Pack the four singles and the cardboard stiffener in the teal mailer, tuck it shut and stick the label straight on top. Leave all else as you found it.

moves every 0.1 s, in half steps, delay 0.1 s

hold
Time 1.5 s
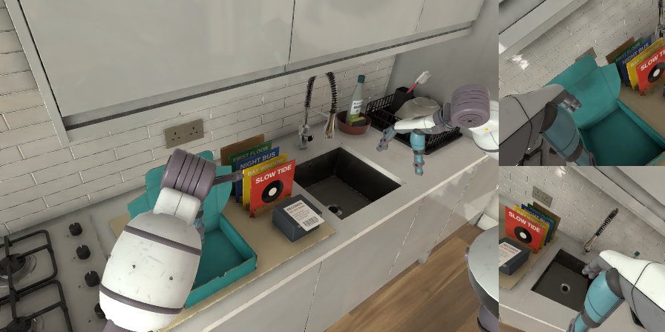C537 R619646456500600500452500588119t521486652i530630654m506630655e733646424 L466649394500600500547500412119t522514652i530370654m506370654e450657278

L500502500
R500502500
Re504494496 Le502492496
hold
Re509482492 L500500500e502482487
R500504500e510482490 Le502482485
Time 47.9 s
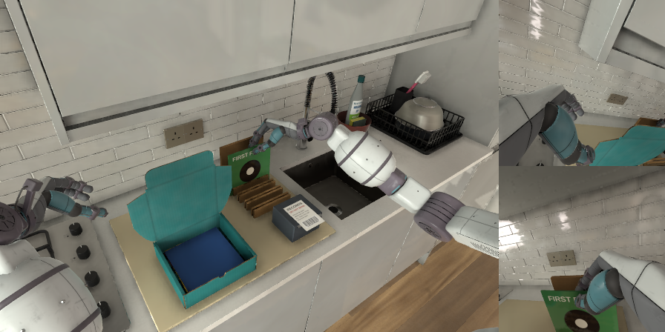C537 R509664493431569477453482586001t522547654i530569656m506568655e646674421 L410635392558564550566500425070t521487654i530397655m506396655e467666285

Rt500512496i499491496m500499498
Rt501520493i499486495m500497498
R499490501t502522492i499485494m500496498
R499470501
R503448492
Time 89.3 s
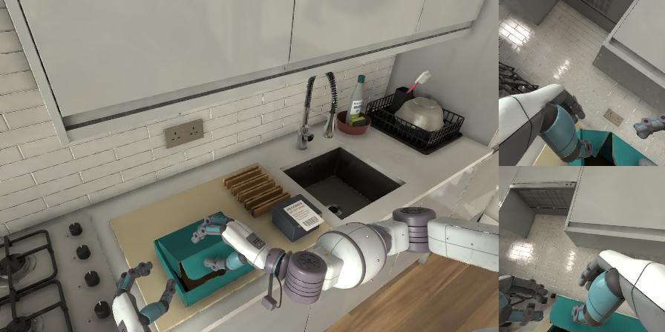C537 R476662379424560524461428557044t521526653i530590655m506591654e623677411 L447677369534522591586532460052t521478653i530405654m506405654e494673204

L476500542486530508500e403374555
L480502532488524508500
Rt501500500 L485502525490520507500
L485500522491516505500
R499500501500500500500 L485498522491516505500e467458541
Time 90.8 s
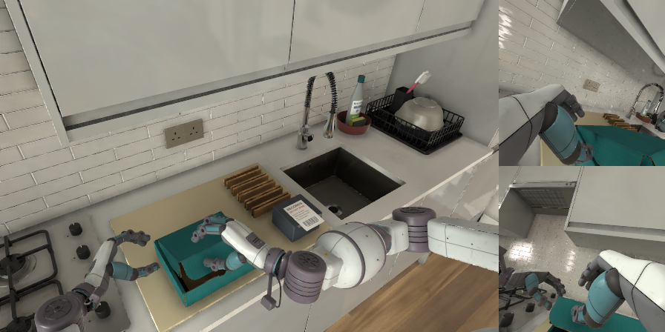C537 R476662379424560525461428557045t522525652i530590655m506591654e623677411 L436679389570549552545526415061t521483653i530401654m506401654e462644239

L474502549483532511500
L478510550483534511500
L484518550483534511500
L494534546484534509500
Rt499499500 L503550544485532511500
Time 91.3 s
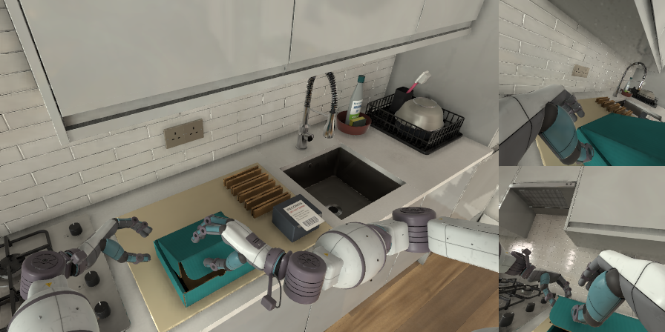C537 R476663379424560524461428558044t522526653i530590655m506591654e623677411 L431682400577560523516516403061t521483653i530401654m506401654e459648269

L513558534487528509500
L516554523490522507500
L517540506494514505500
L516528491
Rt498499500 L513516485
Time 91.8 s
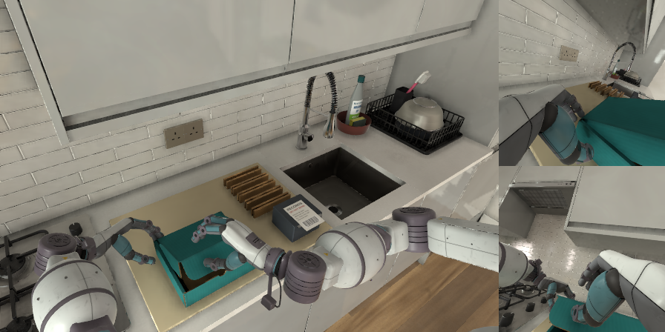C537 R476663379424560524461428558044t522526653i530590655m506591654e623677411 L434694405576565503496508400061t521483653i530401654m506401654e462649294

L506508489
hold
Li500505501
hold
Rt499501500 Li500506500
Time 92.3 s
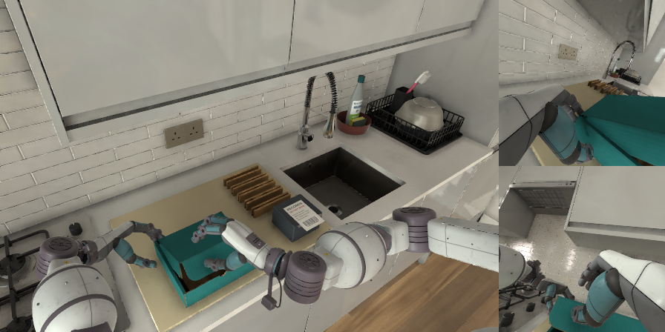C537 R476663379424560524461428558046t521525653i530590655m506591654e623677411 L435695403575566503497508400063t521483653i530398655m506401654e462650291

Li500506500
R499504501 Li500507500
R496514507 Li500507500
R492528512t499502500 Li500507500
R490534515499502499500 Li500508499
R489536518e503508497
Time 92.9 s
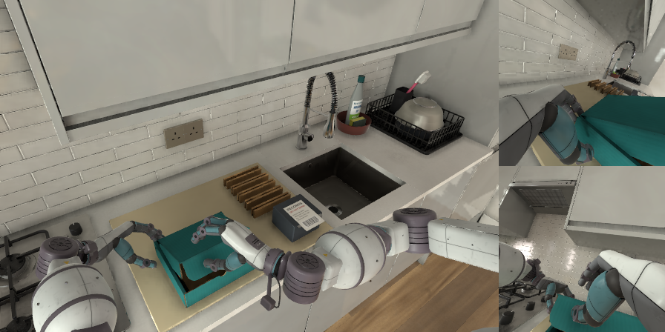C537 R475665380424560524461428558045t521526653i530590655m506591654e624678411 L435695403575566503497508400063t521483653i530399655m506401654e462650291

R488532517496500498500
R490534515494500497500t499501499 Li500508500
R493532510492500494500t498501499
R496534507492500494500 Li500509500
R494532505492500494500t497503500e502506496
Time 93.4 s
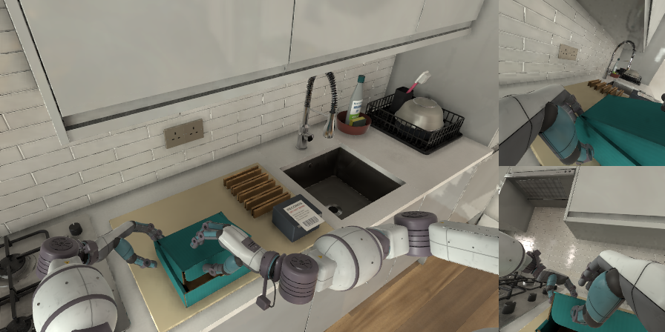C537 R474673382426564521459432561046t523524653i530590655m506591654e625680410 L435695403575566503497508400063t521483653i529399655m506401654e462650291

R496534504492502494500e502506496
R496532504493502496500t497505500e500506497 Li501510499
R496530504493502496500
R497520506t497507500
Li500510499
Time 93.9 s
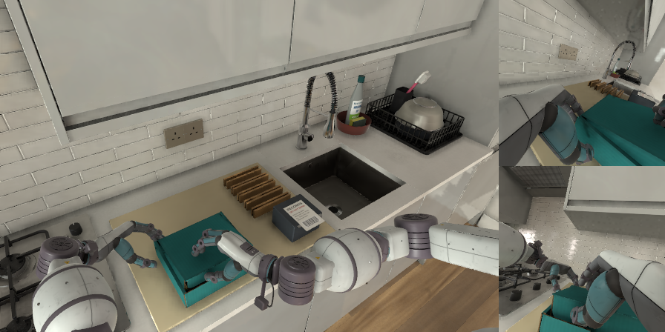C537 R474680381429569516456440566048t522522653i530590655m506591654e625682409 L435695404575566503497508400062t521483653i530400655m506401654e462651291

Rt497508499
Rt497508499
Ri500501500m500501501
R497502503500502497500t498506499i500503500m500503501
R499500499496502493500t498505499
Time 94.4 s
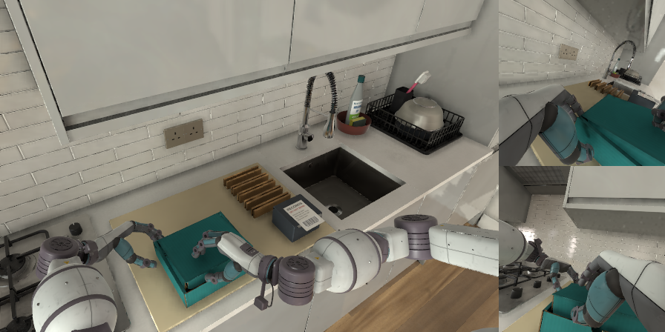C537 R475681381430570516456440567047t521523654i530590655m506591654e625682409 L435695404575566503497508400062t521483653i530400654m506401654e462650291

R503496492491504484500 L503504497
R508494485485506475500
R511498479481506474500e468480497
R509506478478502477500t500503499e475486496 Li500507500
R508516485481500482500t501498500e487496495 L499490501t500496500i500499501m500504500
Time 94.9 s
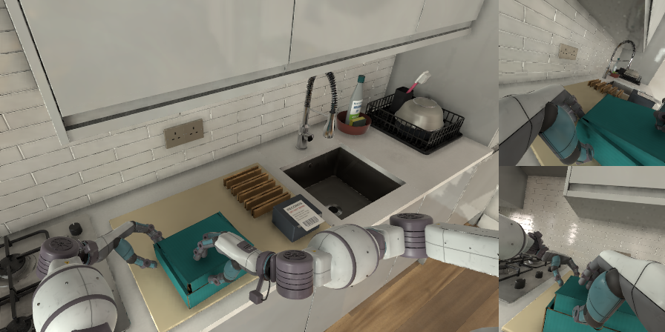C537 R476681378441580510450454574046t519527653i530593655m506593655e620680408 L435695403575566503497508400059t521483653i530407654m506401654e462651291

R506526492485500487500t502496501e496506493 L494472505t500493500i500497501m500507500
R503530494490500493500t502496501e502510493 L495446510501496501500t500490500i500496500m500510500
R502530496m500496499e506512495 L500426511507490504500t500489500m500511500
R503524497e507512496 L510430507515484508500t500501500i500502500m500500499
R502514496t500499500m500495499e504508496 L523448504522478509500t500498500i500508500m500500499
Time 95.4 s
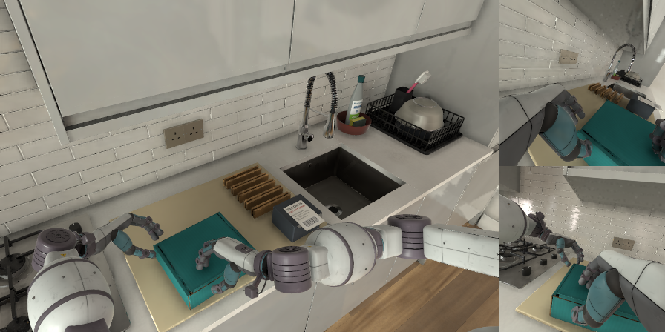C537 R478686376449586501447468578051t521524653i530593655m506596655e619680407 L435686405574567506499509400045t521473653i530405655m506411655e460647288

R503498497501500501500e503500500 L535468503526474511500t501500500i500501500m500502500
R509482497504502504500m499496499e503494506 L541472503528474510500t500496500i500502500m500504501
R521460502510502507500 L542476502528474510500t500496500i500503500m500504501
R535442506515500510500m500501500 L540478501525476509500t500496500i500505500m500503500
R546436509519500512500m500502501 L534482501522478509500t500496500i500505500
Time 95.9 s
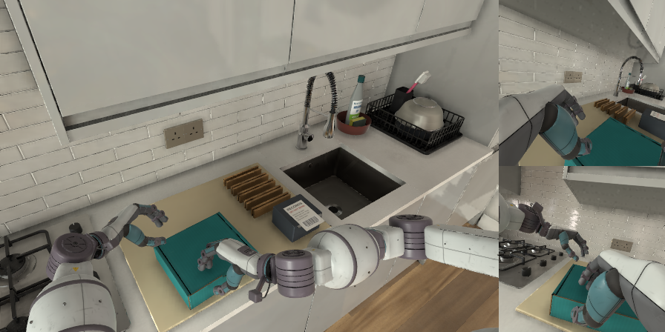C537 R480684375447585504448464577049t521523653i530593655m505591654e620680408 L442677407564569534517530406038t521471653i530410655m506414655e459647264

R552440512521500513500e539482530 L525486501517484506500i500505500
R546452512519500512500m500501500e537484528 L517494501511490503500t500496499i500503499m500502499
R534464513514500509500e529486522 Lt500499500i500501500m500501500
R520482506507500504500 Lt500498500i500501500
Lt500494499i500504500m500501500
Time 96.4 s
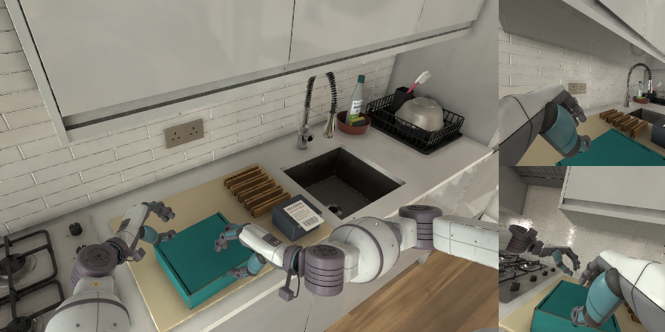C537 R491670378439577517453447570050t521523653i530593655m506593654e629677414 L448673408555567550526543413029t522466653i530416654m506417654e460647253

Lt500501500i500501500m500499500
Lm500499500
Lm500499500
hold
Rt500495501i499506502m500494497
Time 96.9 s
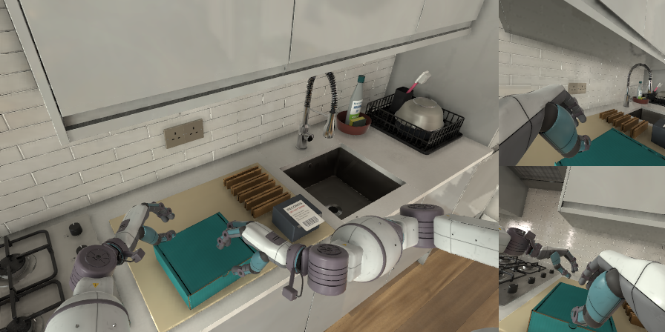C537 R492669379438576518453446570050t521523653i530593655m506593654e629677414 L447673408555567550526543413029t522467653i530417654m506416654e460647253

Rt500484502i497519502m501475482
Rt500472500i494527500m502467463
Rt501474498i493525497m502471448
Rt500479497i495517496m502486463
Rm501498481
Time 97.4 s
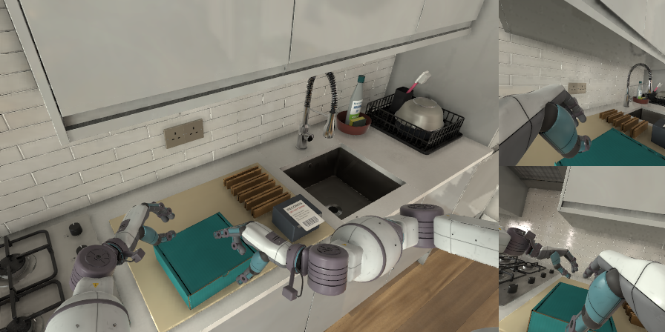C537 R492669379438576518453446570075t521495654i523624655m508556606e629677414 L447673408555567550526543413029t522467653i530417654m506416654e460647253

Rt500494499m500500492
hold
R501500501t500507501i500499500m500499497
R514500506501500501500t500511501i500496501
R529500514501500504500t500513501i500493501
